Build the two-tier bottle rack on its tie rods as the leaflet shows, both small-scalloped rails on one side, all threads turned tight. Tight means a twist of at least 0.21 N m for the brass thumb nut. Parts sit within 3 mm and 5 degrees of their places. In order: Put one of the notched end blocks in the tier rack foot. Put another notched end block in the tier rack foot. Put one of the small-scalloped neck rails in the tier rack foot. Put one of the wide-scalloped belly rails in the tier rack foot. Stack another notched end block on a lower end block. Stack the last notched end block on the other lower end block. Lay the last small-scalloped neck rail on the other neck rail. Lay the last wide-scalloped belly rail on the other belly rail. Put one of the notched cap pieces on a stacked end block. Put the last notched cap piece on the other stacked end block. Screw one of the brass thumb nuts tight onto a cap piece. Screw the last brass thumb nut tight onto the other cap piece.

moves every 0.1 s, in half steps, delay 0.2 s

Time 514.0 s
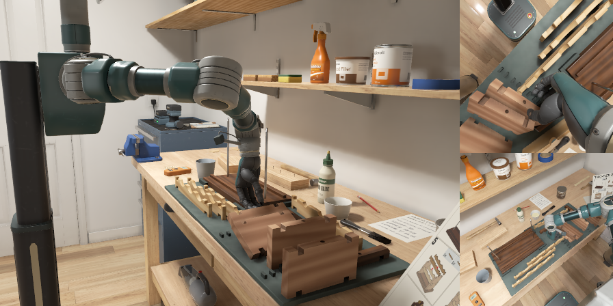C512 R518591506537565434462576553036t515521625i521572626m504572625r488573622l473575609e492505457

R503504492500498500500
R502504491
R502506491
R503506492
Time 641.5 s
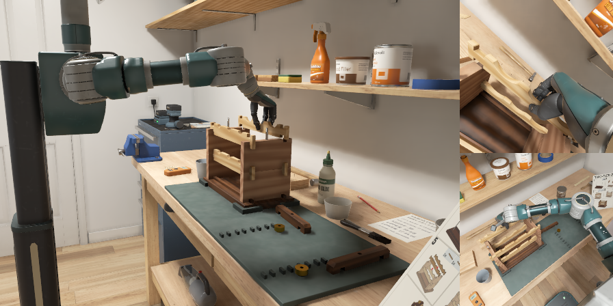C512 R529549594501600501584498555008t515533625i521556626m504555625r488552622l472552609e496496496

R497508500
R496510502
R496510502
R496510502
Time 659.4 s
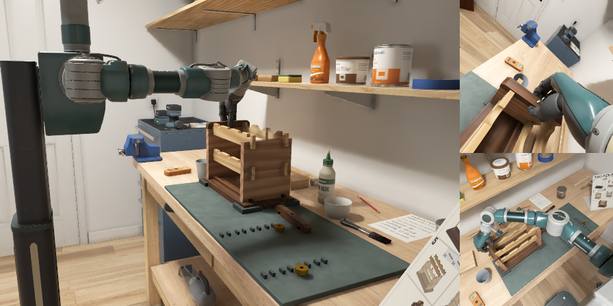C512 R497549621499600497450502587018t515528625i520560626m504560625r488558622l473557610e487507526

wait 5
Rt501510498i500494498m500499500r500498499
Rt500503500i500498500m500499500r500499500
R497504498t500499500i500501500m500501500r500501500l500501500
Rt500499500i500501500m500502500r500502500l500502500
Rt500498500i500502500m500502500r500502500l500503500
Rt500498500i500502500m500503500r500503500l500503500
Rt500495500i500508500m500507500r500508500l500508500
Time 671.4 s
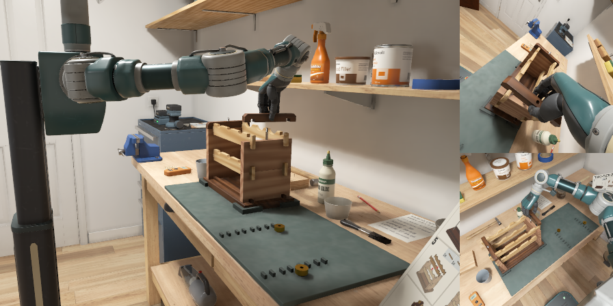C512 R529535552499600498454501589017t515529624i521562625m503560626r487559622l473558609e495500468

hold
hold
hold
Ri500495498m501494497
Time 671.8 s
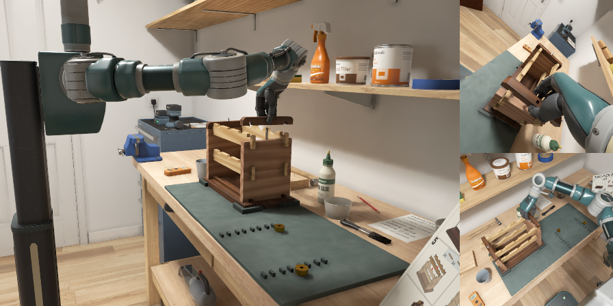C512 R528537553499600498452501588017t515529624i521562625m503560626r487559622l473558609e496501470

R496498502
hold
hold
R497500500501498498500
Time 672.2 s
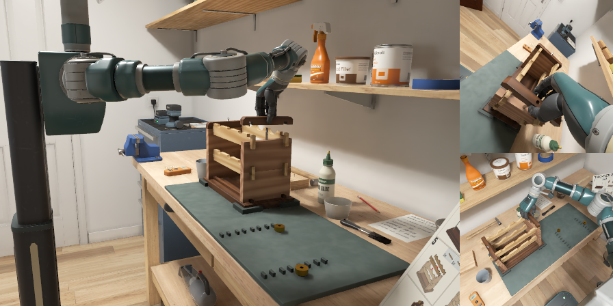C512 R528537553499600498452501588017t515528624i521562625m504560625r487559622l473558609e496501470

R496504499501494498500
R496510499500492497500
R497510500500494497500e499502502
R497510500
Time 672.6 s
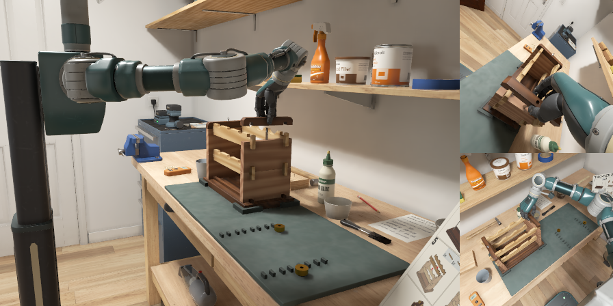C512 R528538553500600499450501587017t515528624i521562625m504560625r487559622l473558609e496501470

R497508500
R496510499
R497510500
R497510500
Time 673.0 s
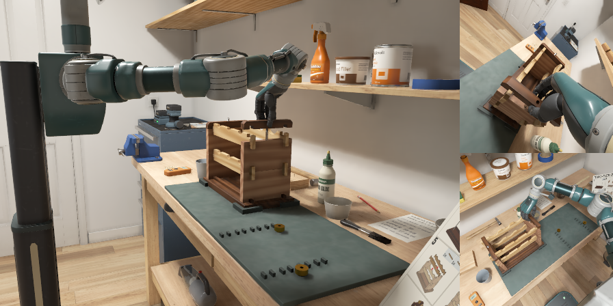C512 R528540553501600499448501586017t515528624i521562625m504560625r487559622l473558609e496502470

R497510500
R497512500
R497510500
R497510500
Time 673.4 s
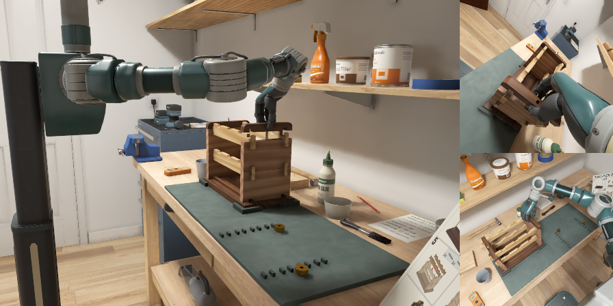C512 R528543553501600499448501586017t515529624i521562625m504560625r487559622l473558609e496503470

R497510500
R497510500
R497510500
R497510500
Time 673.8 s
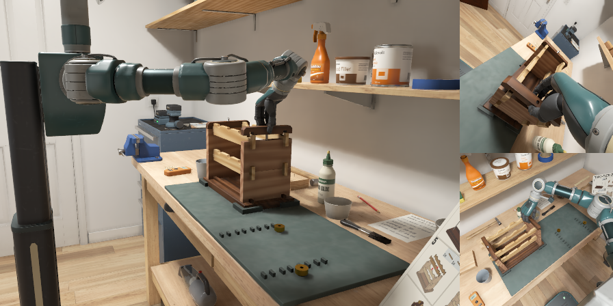C512 R528545553501600499448501586017t515529624i521562625m504560625r487559622l473558609e496504470

R496510499
R496510499
R497510500
R497512500
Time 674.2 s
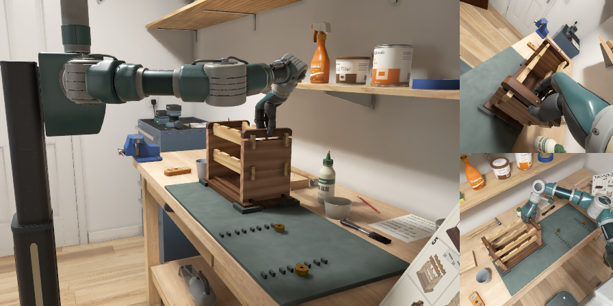C512 R528547553501600499448501586017t515529624i521562625m504560625r487559622l473558609e496505469

R497512500e498502499
R497508500e498500499
hold
R497504500500500500500
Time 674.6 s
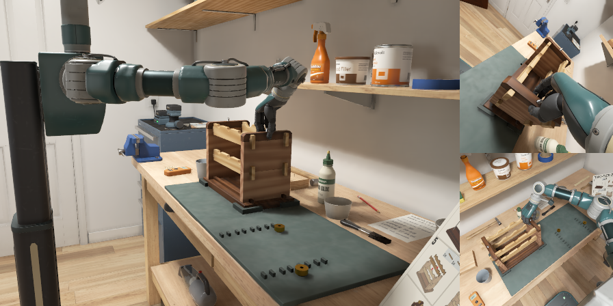C512 R528549553501600499448501586017t515529624i521562625m504560625r487559622l473558609e496506469

hold
hold
R497498500
hold
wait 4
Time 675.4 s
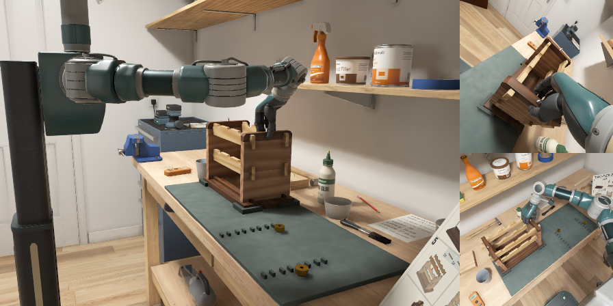C512 R528549553501600499448501586018t515529624i521562625m504560625r487559622l473558609e495506469

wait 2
Rt499509498i500497500m500496498
R497500500t500503500i500499500m500499500r500499500
R497502500t500499500i500501500m500501500r500501500l500501500
Rt500499500m500501500r500502500l500502500
Rt500498500i500502500m500502500r500502500l500503500
Rt500497500i500502500m500502500r500503500l500503500
Rt500494500i500507500m500508500r500508500l500508500
Rt500490500i500512500m500513500r501511500l500517500
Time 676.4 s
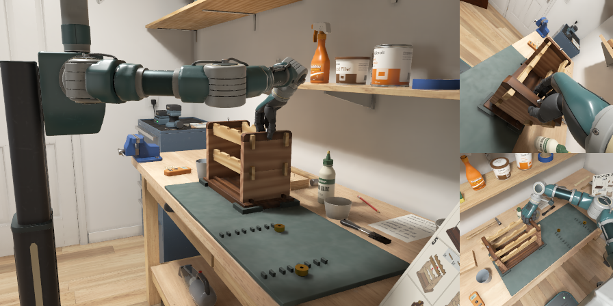C512 R528550553501600499448501586021t515527625i521564625m504563626r487561622l473560609e495506469

Rm500512500r500511500l500516500
Rr500509500l500511499
hold
hold
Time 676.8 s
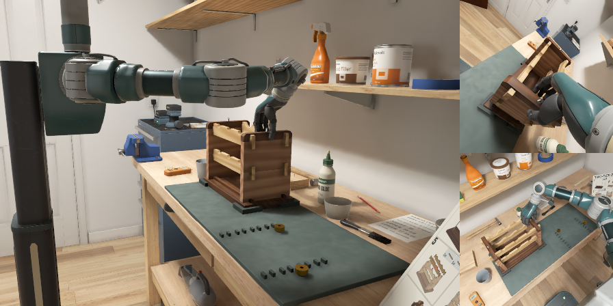C512 R528550553501600499448501586042t515518625i521575625m504575626r488572622l472576610e496506469

hold
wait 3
R497496500
R496486502
R496474499
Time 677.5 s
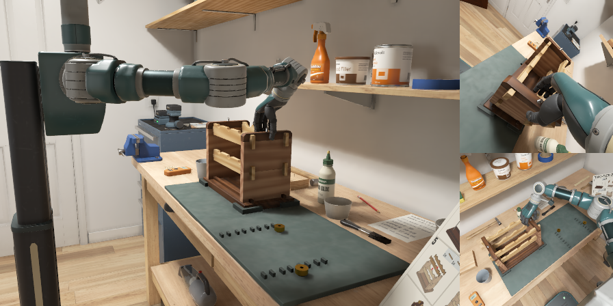C512 R528550553501600499448501586046t515516625i521577625m504577626r487577622l472580609e496506469

R495454493500502500500
R499440482500504500500
R500442462500508500500
R501458440500512500500
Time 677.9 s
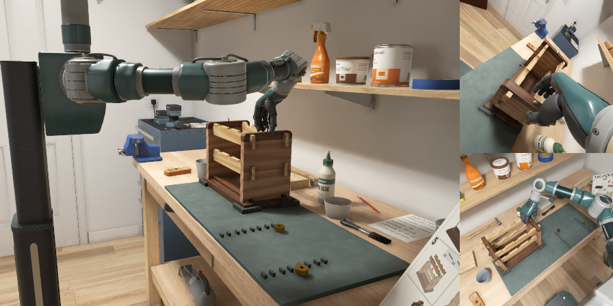C512 R528543552501600499449501586046t515516625i521577625m504577626r487577622l472580609e495504469

R506480415500520500500e477490423
R508498399500528500500
R509512392500530500500
R507524394500532500500
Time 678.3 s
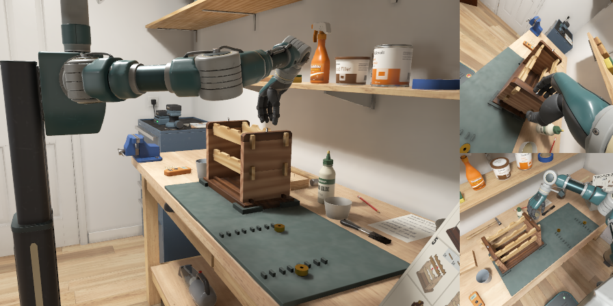C512 R530536537501600499459501591046t515516625i521577625m504577626r487577622l472580609e492501458

R509534398499532502500
R508540399499532502500
R510542401500532500500e449510426
R508546399500532500500e444506433
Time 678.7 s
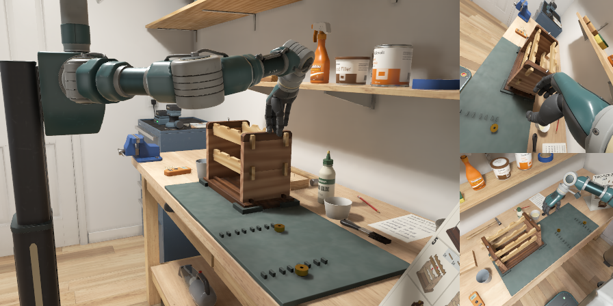C512 R532542515500600499482501598046t515516625i521577625m504577626r487577622l472580609e483504438

R507548401500530500500
R507552404500530500500
R509554405500532500500
R509556405500532500500
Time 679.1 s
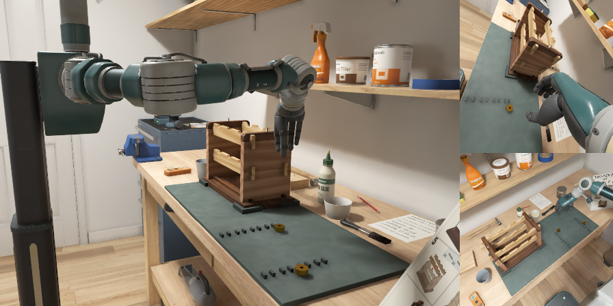C512 R534552493500600499505501600046t515516625i521577625m504577626r487577622l472580609e471506424

R507558407500532500500
R508562409500532500500
R508564412500532500500
R507566414500532500500
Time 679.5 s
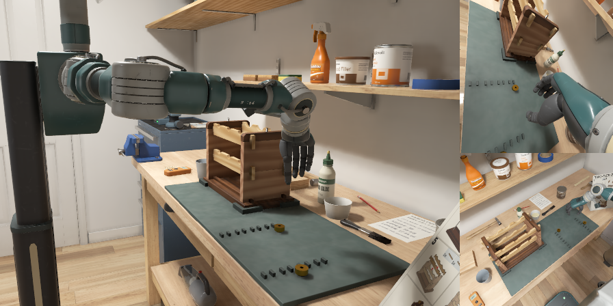C512 R536564473499600500528501596046t515516625i521577625m504577626r487577622l472580609e460507415

R506570415500532500500
R508572419498530499500
R507576427498526499500
R504574437500520500500
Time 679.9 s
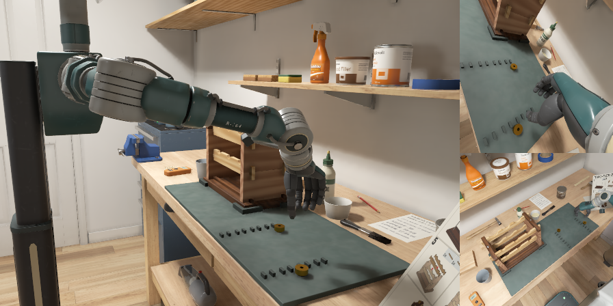C512 R538579455499600500550501587046t515516625i521577625m504577626r487577622l472580609e454507411

R502566456500514500500
R501554473
R499536489
R497520498
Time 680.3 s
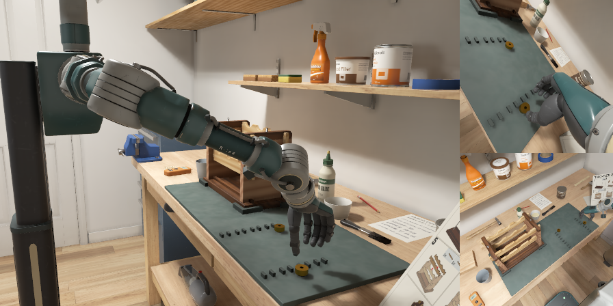C512 R539594442498600500561501579046t515516625i521577625m504577626r487577622l472580609e454509412

hold
R498500503
hold
hold
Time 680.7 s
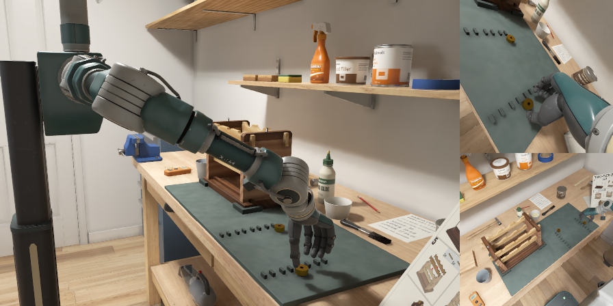C512 R539598441499600500561501579046t515516625i521577625m504577626r487577622l472580609e456510413

hold
R493514502
R492528504500502500500
R493536502
R496530502
R496518502
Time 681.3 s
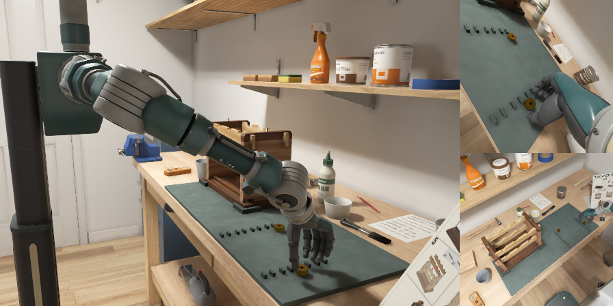C512 R539602442499600500561501579046t515516625i521577625m504577626r487577622l472580609e457511413

hold
Ri500503501
Ri500504501
Rt500504500i500502501m500497500r500497500l500496500
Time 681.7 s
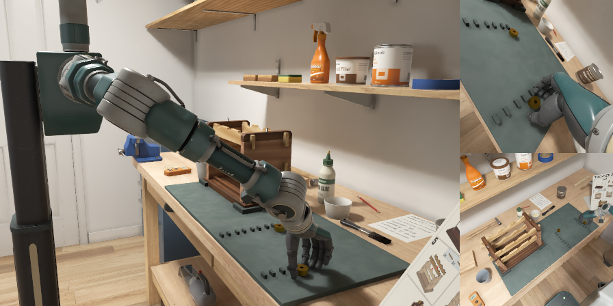C512 R538605442499600500561500579045t515516625i521575625m504577626r487577622l472580609e458513414

Rt500506500m500494500r500495500l500493500
Rt500506500i500502500r500495500l500493500
Rt500505500m500494500r500494500l500494500
Rt500505500m500494500r500494500l500494500
Rt500505500m500494500r500494500l500495500
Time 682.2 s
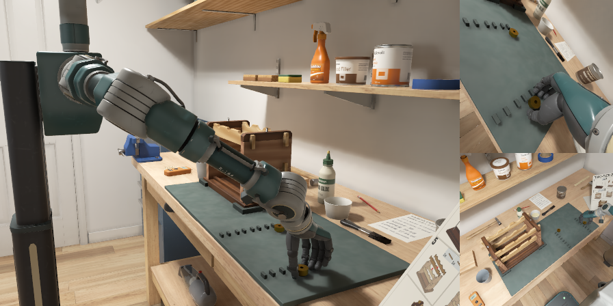C512 R538606442499600500561500579037t515521625i521574625m504572626r487573622l472574609e458513414

Rt500505500m500494500r500494500l500495500
Rt500499500m500494500r500494500l500496500
Rt500504499i500499500m500499499r500499500l500500501
Rt501511497i500496500m500498498
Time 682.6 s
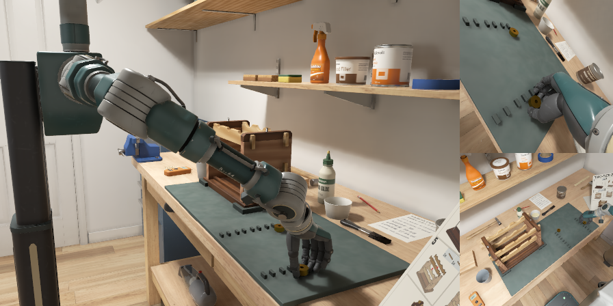C512 R538606442499600500561501579030t515526625i521575625m504566626r487565622l472567609e458513414

Rt502518495i499493499m500497498l500501500
Rt501517495i499492499m500494498
R496496502t501511497i500495499
R498488503
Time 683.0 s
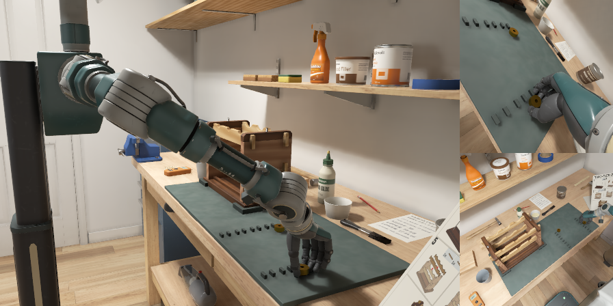C512 R538606442499600500561501579026t515528624i521573625m504566626r487564622l472567610e458513414

R496476505
R495456516500498500500i500494499
R494440531500496500500t500512497
R492430552500490500500t499509498i500499500
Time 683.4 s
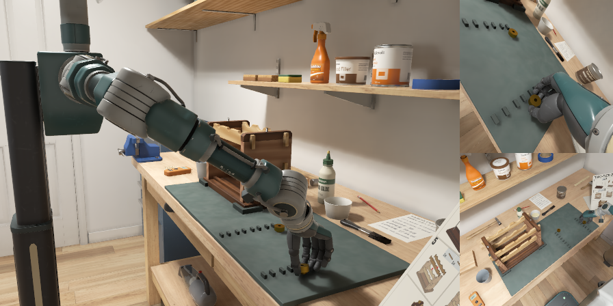C512 R538604442499600500561501579024t515529624i521570625m503566626r487564622l472566609e457512414

R491426572500484500500t499510498i500498500m501492497r500499500l500499500
R490426587500478500500t499511497i500496499m501491497
R491428589500474500500t499513496i500495499
R488430593500472500500t499514496
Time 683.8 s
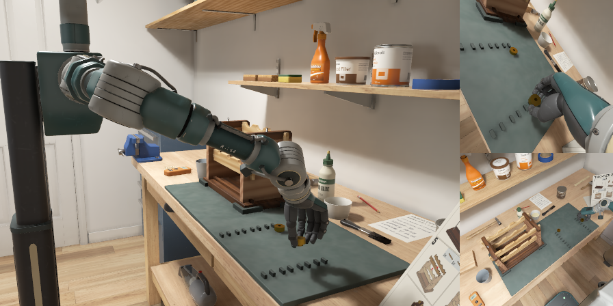C512 R538591452499600500556501583023t516530624i521570625m503566626r487564622l472566609e455509412

R487432594500472500500m501490496r500499500l500499500
R489434595500472500500i499495499
R489436595500472500500
R489438595500472500500
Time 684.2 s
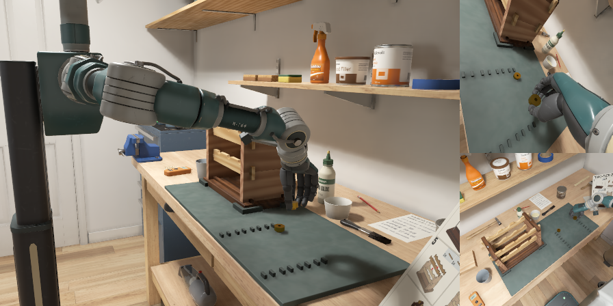C512 R536576471499600499538501592022t515530624i521569625m504566626r487563622l472565609e458509414

R487440597500470500500
R489440598500470500500
R489440598500472500500
R489440598500472500500e555466553
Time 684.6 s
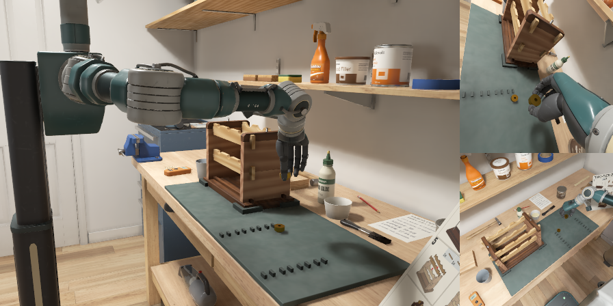C512 R535563491499600499518501598022t515530624i521569624m504566626r487562622l472565609e467510421

R486442598500472500500e554460558
R488440600501472498500e549472564
R486446598500472500500e548486571
R488444600500472500500e550482582
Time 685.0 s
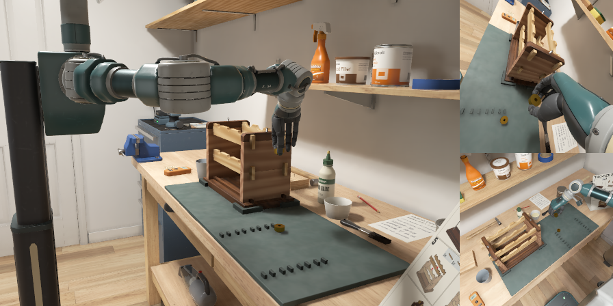C512 R533551512499600499497501600022t515530624i521569624m504566626r487562622l472565609e478505432

R486446601500474500500e546482587
R488450600500476500500e541482591
R487454597501480498500e533482587
R488464583501486498500e523482574
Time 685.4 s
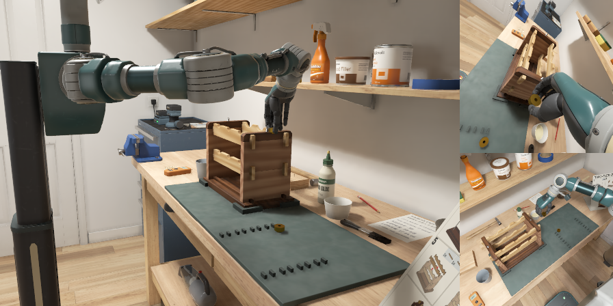C512 R532540533499600498477501597022t515530624i521569624m504566626r487562622l472565609e489501449

R489474565500492500500
R493490541
R495500522
R497504508
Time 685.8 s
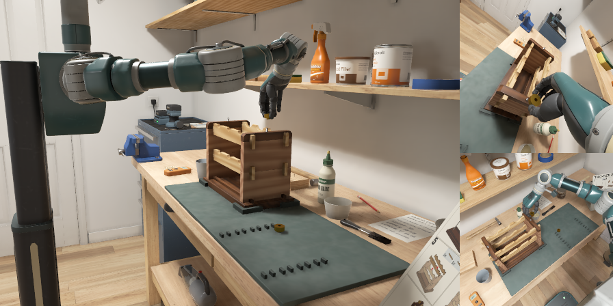C512 R530532550500600498466501594022t515530624i521569624m504566626r487562622l472565609e494497465

hold
hold
hold
Rt498514496m501489496
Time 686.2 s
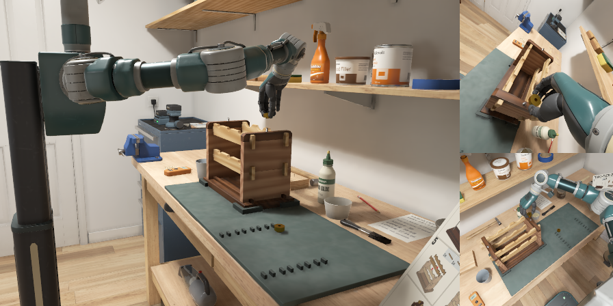C512 R530533553500600499466501594022t515530624i521569624m504566626r487562622l472565609e495497467

hold
hold
R497502500
R496506499502500501500
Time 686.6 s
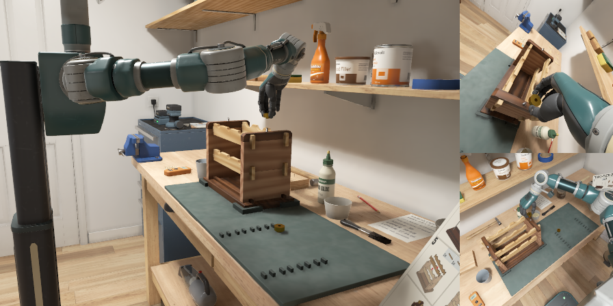C512 R530533553500600499466501594022t514530624i521568624m504566626r487562622l472565609e495497467

R496508499502500504500
R497510500502500504500
R496510502502500504500
R494510501502500504500
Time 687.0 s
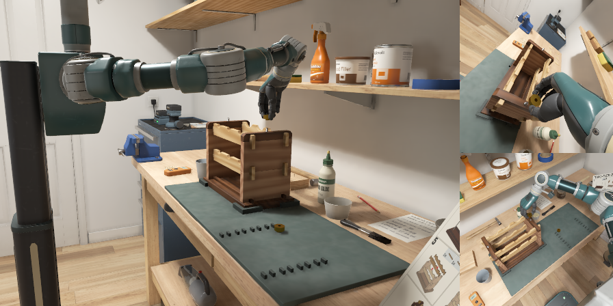C512 R530534553498600500466500594022t514530624i521568624m504566626r487562622l472565609e495499466

R494510501503500502500
R497510500503500502500t501514496i500496499
R497510500
R497510500500500503500
